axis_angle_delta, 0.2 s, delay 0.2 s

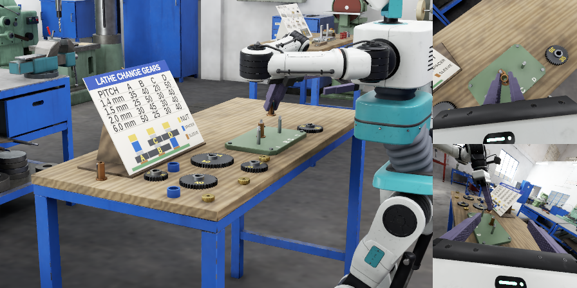R 366 -179 1036, 56 82 -7, 81 -54 22, 128. L 433 42 987, 44 -28 -85, -54 -84 0, 19. Base. Camera -474 2008 1441, 48 -84 -26, -87 -49 0

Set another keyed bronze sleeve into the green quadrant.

right position: 0.0 0.0 0.0
left position: -1.8 -6.2 0.4; rotation: -0.02 -0.02 -1.00 8.3; gripper: 0.0
base: 0.0 0.0 0.0
